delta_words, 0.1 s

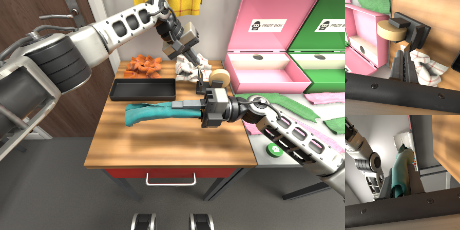R 9 311 262, -100 0 0, 0 100 0, 22. L 85 315 490, 62 78 8, -78 62 10, 2. Base. Head 0 52. Camera 1249, 0 79 62, 100 0 0

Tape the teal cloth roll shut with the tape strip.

R right 0 tipaway 0 close 10 L up 5 near 1 tipaway 0 close 1 B500500500
